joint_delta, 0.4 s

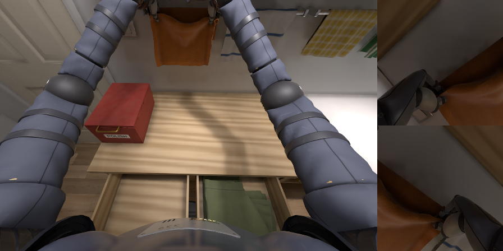R joints 83 7 -40 63 10 -66 35, 803 -94 594, 61 -2 -79, 79 -2 61, 0, tips 16 35 125, 22 50 126, 4 48 126, -12 47 120, -27 50 109. L joints 87 17 -49 64 25 -61 35, 807 133 600, 61 -2 -79, -79 2 -61, 1, tips 16 -35 124, 22 -52 126, 2 -50 126, -12 -52 119, -27 -50 109. Torso joints 681. Base. Head 0 52. Camera 125 0 730, 62 0 -79, 0 -100 0

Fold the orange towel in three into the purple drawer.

R503498500498500500499500t504538481i497479489m502488494r500501500l500499500 L503498500496501500498499t505462481i497524488m504511494r500499500l500500500 B500500500
